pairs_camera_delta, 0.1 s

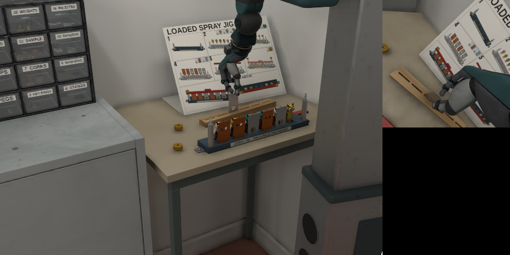R 135 -120 1362, 20 94 27, -53 -12 84, 6, tips 21 20 125, 21 47 120, 5 35 72. Base. Camera 551, -2 -91 -42

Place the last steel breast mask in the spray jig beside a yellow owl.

position x=+1 y=+12 z=+3 rotation rx=+0.3 ry=+0.0 rz=+0.1 thumb thumb_x=+0 thumb_y=-1 thumb_z=+0 index index_x=+0 index_y=+0 index_z=+0 middle middle_x=+0 middle_y=+0 middle_z=+0 | base forward=+0 left=+0 turn_left=+0.0
